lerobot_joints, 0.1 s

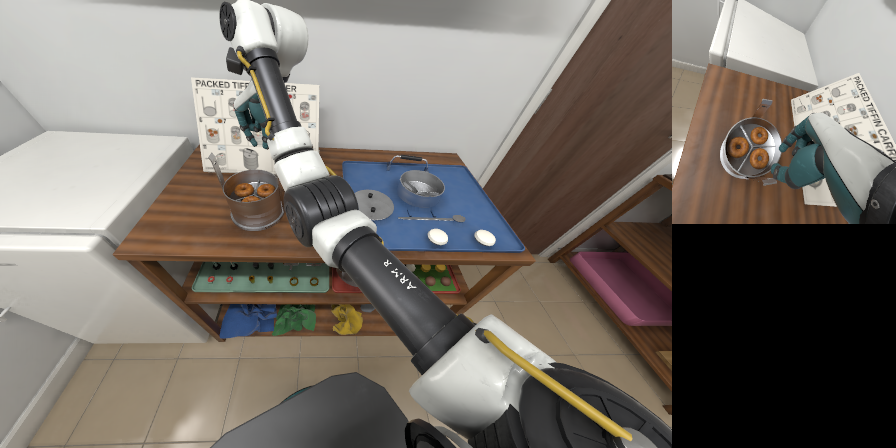R joints 86 -8 57 16 -109 -19, 677 -100 231, -14 -2 -99, 79 60 -12, 10, tips 15 27 125, 16 63 125, 7 43 74, -10 41 66, -21 39 59. Torso joints 233. Base. Head -25 40. Camera 137 -38 507, 60 -32 -73, -42 -91 6
{"j1.pos": 85.8, "j2.pos": -7.8, "j3.pos": 57.2, "j4.pos": 16.1, "j5.pos": -109.2, "j6.pos": -19.5, "grip.pos": 11, "thumb_x.pos": 15.1, "thumb_y.pos": 27.4, "thumb_z.pos": 124.7, "index_x.pos": 15.6, "index_y.pos": 62.6, "index_z.pos": 125.3, "middle_x.pos": 6.6, "middle_y.pos": 43.2, "middle_z.pos": 74.3, "ring_x.pos": -9.6, "ring_y.pos": 40.6, "ring_z.pos": 65.9, "little_x.pos": -21.1, "little_y.pos": 38.8, "little_z.pos": 59.4, "t1.pos": 233.2, "forward.pos": 0.0, "left.pos": 0.0, "turn_left.pos": 0.0, "pan.pos": -25.1, "tilt.pos": 40.0}

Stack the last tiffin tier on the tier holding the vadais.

{"j1.pos": 87.5, "j2.pos": -4.8, "j3.pos": 55.4, "j4.pos": 12.5, "j5.pos": -107.0, "j6.pos": -14.7, "grip.pos": 7, "thumb_x.pos": 15.0, "thumb_y.pos": 31.6, "thumb_z.pos": 124.6, "index_x.pos": 15.7, "index_y.pos": 61.6, "index_z.pos": 125.2, "middle_x.pos": 6.6, "middle_y.pos": 43.3, "middle_z.pos": 74.5, "ring_x.pos": -9.7, "ring_y.pos": 40.6, "ring_z.pos": 66.0, "little_x.pos": -20.6, "little_y.pos": 38.7, "little_z.pos": 59.4, "t1.pos": 233.1, "forward.pos": -0.1, "left.pos": -0.1, "turn_left.pos": 0.0, "pan.pos": -25.2, "tilt.pos": 40.0}
